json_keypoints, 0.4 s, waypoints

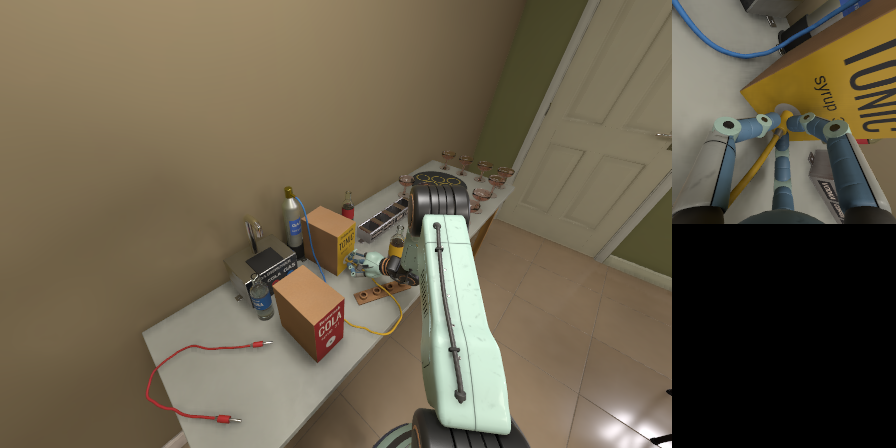R 540 -309 56, 88 21 -43, 41 -79 45, 11, tips 0 -13 144, 7 8 143, -16 6 145. Base. Head -38 38. Camera 38 157 772, 62 -49 -62, -62 -79 0
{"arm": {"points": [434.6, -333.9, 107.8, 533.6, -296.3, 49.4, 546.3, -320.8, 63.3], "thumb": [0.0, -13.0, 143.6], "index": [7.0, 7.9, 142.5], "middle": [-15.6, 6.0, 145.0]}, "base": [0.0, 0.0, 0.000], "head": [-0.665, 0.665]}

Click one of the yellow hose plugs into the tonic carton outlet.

{"arm": {"points": [422.3, -336.3, 107.8, 523.5, -303.2, 51.5, 531.7, -319.0, 60.5], "thumb": [0.0, 2.0, 135.6], "index": [-9.3, -7.3, 128.8], "middle": [12.0, -5.0, 127.5]}, "base": [0.1, 0.0, 0.000]}
